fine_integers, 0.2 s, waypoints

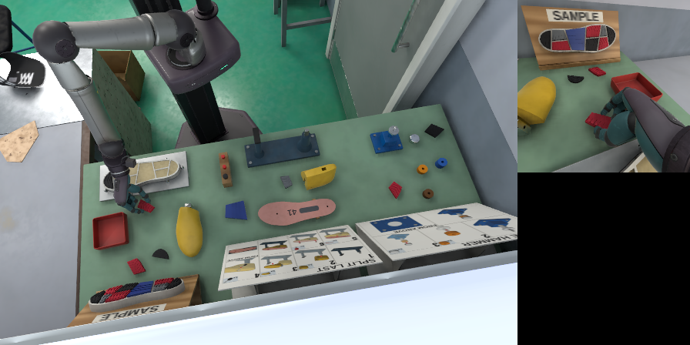R 360 -407 878, 46 27 -85, 50 -86 0, 13, tips 15 27 124, 15 66 126, 7 44 69, -10 40 61, -22 40 55. Base. Camera 878 -188 1999, -32 15 -93, 56 83 -6
36003,-40650,87789,-27893,-7534,-8006,1337,1528,2668,12427,1487,6646,12576,667,4363,6853,-958,4002,6065,-2158,4022,5503,0,0,0

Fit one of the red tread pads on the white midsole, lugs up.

34333,-38638,91847,-26924,-8811,-8455,0,1507,3249,12351,1551,6065,12460,665,4367,6713,-959,4100,5998,-2152,4067,5359,13,-5,4
